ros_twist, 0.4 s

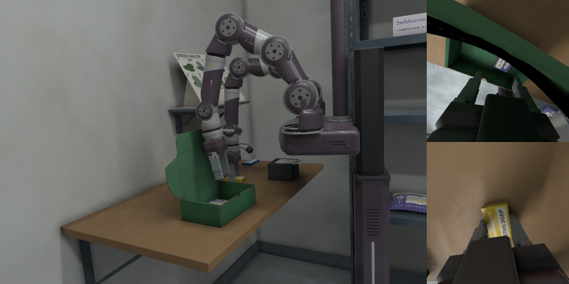R 399 -165 16, -1 0 -100, -5 -100 0, 49. L 335 203 136, -17 0 -99, 1 -100 0, 70. Base. Camera -28 1309 433, 33 -93 -16, -95 -32 -8

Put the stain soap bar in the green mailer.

right_twist: {linear: {x: -0.037, y: -0.018, z: 0.173}, angular: {x: 0.00, y: 0.10, z: 0.02}}
right_gripper: {position: 0.039}
left_twist: {linear: {x: 0.000, y: 0.000, z: 0.000}, angular: {x: 0.00, y: 0.00, z: 0.00}}
left_gripper: {position: 0.070}
cmd_vel: {linear: {x: 0.000, y: 0.000}, angular: {z: 0.000}}
